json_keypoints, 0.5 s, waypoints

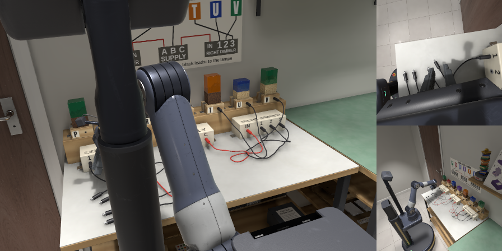R 539 205 98, -6 42 -91, 99 15 1, 24. Base. Camera -335 176 621, 86 -27 -43, -33 -94 -5
{"arm": {"points": [545.9, 155.1, 206.3, 517.5, 202.1, 97.4, 560.6, 208.8, 97.8]}, "base": [0.0, 0.0, 0.000]}

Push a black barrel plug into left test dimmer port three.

{"arm": {"points": [543.2, 157.0, 207.8, 506.8, 197.9, 98.9, 548.0, 212.3, 99.3]}}
